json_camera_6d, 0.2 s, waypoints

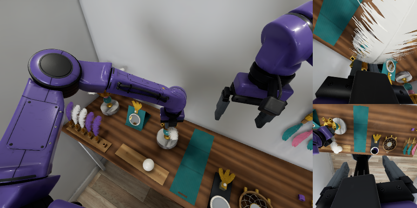R 220 36 369, 0 68 73, 97 18 -17, 94. L 63 99 651, 0 56 83, -100 3 -2, 20. Base. Camera 741, 0 -69 -73
{"right": {"position": [0.220, 0.036, 0.369], "rotation": [0.245, -0.706, 0.664, 0.969, 0.179, -0.168], "gripper": 0.094}, "left": {"position": [0.063, 0.099, 0.651], "rotation": [0.036, 0.827, -0.560, -0.999, 0.027, -0.024], "gripper": 0.020}, "base": [0.000, 0.000, 0.000]}

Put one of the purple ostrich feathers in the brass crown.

{"right": {"position": [0.220, 0.036, 0.369], "rotation": [0.245, -0.707, 0.664, 0.970, 0.178, -0.168], "gripper": 0.094}, "left": {"position": [0.064, 0.096, 0.647], "rotation": [0.036, 0.827, -0.560, -0.999, 0.028, -0.024], "gripper": 0.020}, "base": [0.000, 0.000, 0.000]}
